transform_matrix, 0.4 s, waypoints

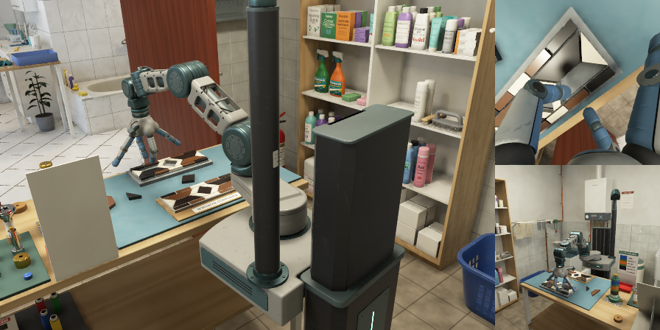R 721 -4 915, 0 -4 -100, 100 -8 0, 34, tips 0 -27 158, 124 0 138, 0 26 158, -123 0 139. Base. Camera -563 653 1510, 68 -60 -42, -67 -74 -3
matrix: 0.080 0.997 -0.004 0.721 0.996 -0.080 -0.041 -0.004 -0.041 0.000 -0.999 0.915; gripper: 0.034; thumb: 0.000 -0.027 0.158; index: 0.124 0.000 0.138; middle: 0.000 0.026 0.158; ring: -0.123 0.000 0.139
base: 0.000 0.000 0.000

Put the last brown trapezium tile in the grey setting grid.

matrix: -0.375 0.927 0.007 0.683 0.927 0.375 -0.022 0.068 -0.023 -0.002 -1.000 0.922; gripper: 0.041; thumb: 0.000 -0.030 0.158; index: 0.123 0.000 0.139; middle: 0.000 0.030 0.158; ring: -0.123 0.000 0.138
